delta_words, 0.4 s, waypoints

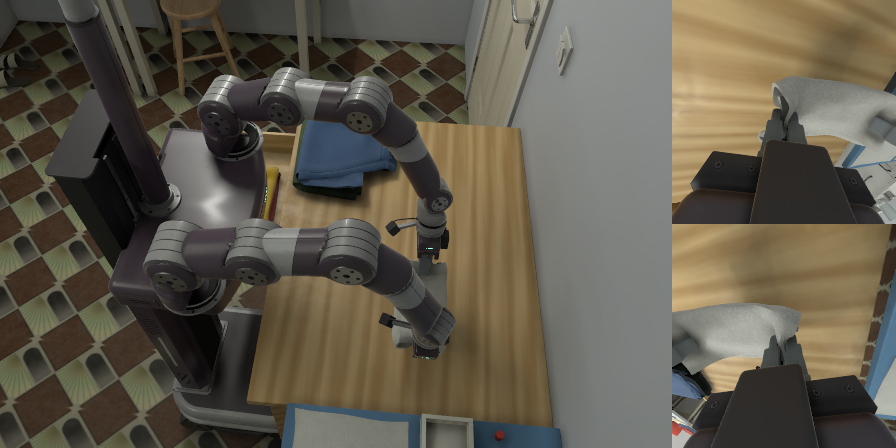R 181 1228 522, 2 96 27, -11 27 -96, 11. L 203 1229 712, -2 96 -27, -9 -27 -96, 11. Base. Camera 2140, -1 83 57, 100 1 0

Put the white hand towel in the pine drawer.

R left 120 up 49 away 95 cw 1 close 5 L left 116 up 48 away 96 tipaway 1 cw 1 close 5 B500500500
